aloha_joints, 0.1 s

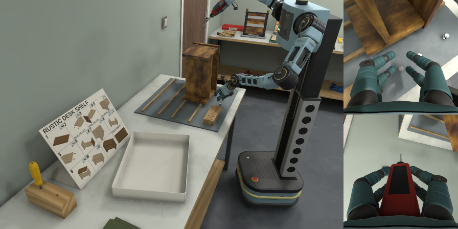R joints 100 106 -76 127 80 -67 -62, 457 -438 514, 74 -6 -67, 8 100 0, 35, tips 19 -27 129, 19 24 129, -19 25 130, -19 -24 130. L joints 29 34 -71 93 38 -36 93, 443 24 70, 35 -51 -79, -82 -57 0, 22, tips 19 19 131, 19 -19 131, -19 -19 131, -19 19 131. Torso joints 868. Base. Camera 711 1585 869, 2 -86 -52, -100 -3 1
[0.506, 0.599, -1.248, 1.617, 0.663, -0.621, 1.630, 0.19, 0.019, 0.019, 0.131, 0.019, -0.019, 0.131, -0.019, -0.019, 0.131, -0.019, 0.019, 0.131, 1.738, 1.857, -1.330, 2.225, 1.398, -1.168, -1.077, 0.31, 0.019, -0.027, 0.129, 0.019, 0.024, 0.129, -0.019, 0.025, 0.130, -0.019, -0.024, 0.130, 0.868, 0.000, 0.000, 0.000]

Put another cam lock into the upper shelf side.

[0.499, 0.590, -1.248, 1.600, 0.654, -0.610, 1.629, 0.19, 0.019, 0.019, 0.131, 0.019, -0.018, 0.131, -0.019, -0.019, 0.132, -0.019, 0.019, 0.131, 1.739, 1.857, -1.328, 2.226, 1.400, -1.171, -1.077, 0.18, 0.019, 0.004, 0.115, 0.020, -0.021, 0.099, -0.018, -0.019, 0.104, -0.018, 0.020, 0.102, 0.868, 0.000, 0.000, 0.000]
